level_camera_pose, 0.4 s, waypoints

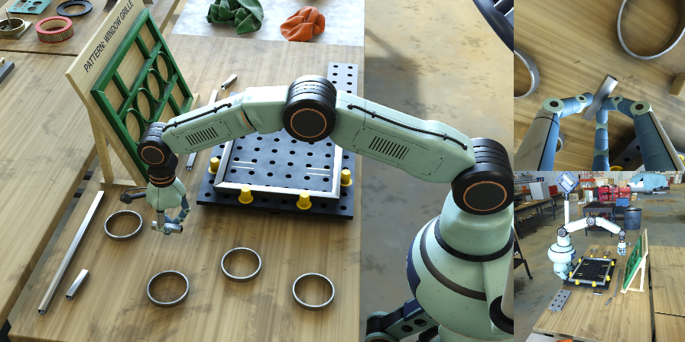R -220 1049 983, 0 100 0, 22 0 97, 10, tips 0 -18 146, 7 8 142, -7 8 143. Base. Camera 1098, 0 67 75, 100 1 0
R445762496500600500522500597010t500500500i500500500m500500500 B500500500

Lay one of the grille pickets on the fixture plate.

R453748505500600500522500598000t500517492i498488496m502487496
